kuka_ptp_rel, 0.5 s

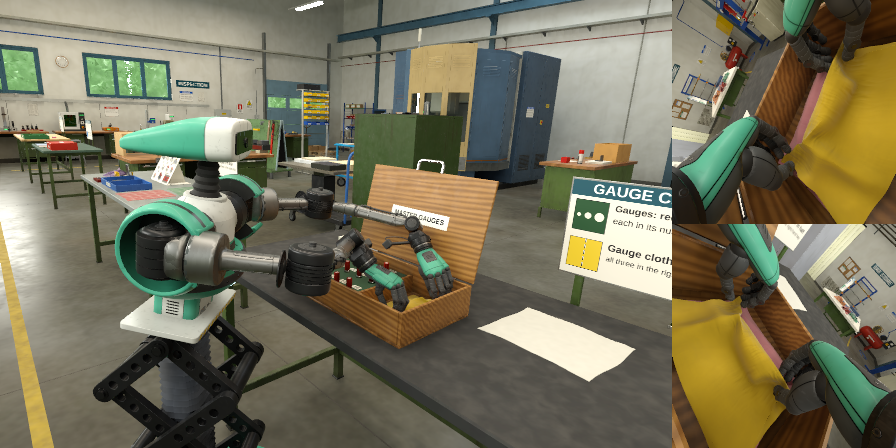R joints 92 -1 -95 82 -138 95 -82, 526 107 55, 10 -9 -99, 96 -25 12, 13, tips 15 35 123, 21 63 125, 4 64 125, -12 63 122, -28 63 110. L joints 94 45 -93 66 117 -51 -67, 657 225 56, 25 5 -97, -31 95 -3, 12, tips 16 -36 123, 21 -63 125, 4 -62 125, -13 -62 122, -29 -64 111. Torso joints 228. Base. Camera 467 -982 573, -9 96 -25, 99 10 3

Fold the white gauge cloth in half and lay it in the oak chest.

R: PTP_REL {A1 0.26, A2 1.04, A3 0.01, A4 -0.08, A5 0.10, A6 -0.83, A7 -0.79}
R: GRIP(34.2)
R: SET_thumb({thumb_x 0.2, thumb_y -2.0, thumb_z 0.3})
R: SET_index({index_x 0.1, index_y 1.5, index_z -0.1})
R: SET_middle({middle_x 0.0, middle_y 1.7, middle_z -0.1})
R: SET_ring({ring_x -0.1, ring_y 2.8, ring_z -0.9})
R: SET_little({little_x 0.9, little_y 5.5, little_z -0.9})
L: PTP_REL {A1 0.02, A2 -1.24, A3 0.23, A4 -1.30, A5 -0.09, A6 -0.25, A7 0.07}
L: GRIP(34.7)
L: SET_thumb({thumb_x -0.6, thumb_y 2.3, thumb_z 0.6})
L: SET_index({index_x 0.1, index_y -2.0, index_z -0.3})
L: SET_middle({middle_x 0.1, middle_y -4.9, middle_z 0.4})
L: SET_ring({ring_x 0.8, ring_y -1.8, ring_z -0.4})
L: SET_little({little_x 0.9, little_y -4.3, little_z -1.0})
